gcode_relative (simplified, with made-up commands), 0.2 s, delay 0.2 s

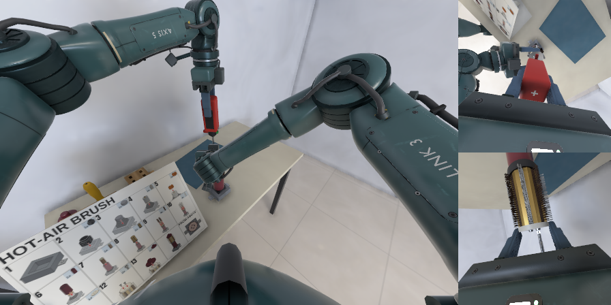R 560 48 252, 87 -1 -50, 1 100 0, 56. L 557 59 430, 0 0 -100, 99 -15 0, 42. Base. Head 0 40. Camera 114 0 630, 77 0 -64, 0 -100 0

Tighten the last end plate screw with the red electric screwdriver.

T1 G91 G1 X0.0 Y0.0 Z0.0 A0.0 B0.0 C0.0 S46.5
T2 G91 G1 X0.6 Y-0.1 Z21.1 A-0.3 B0.0 C1.1 S32.0
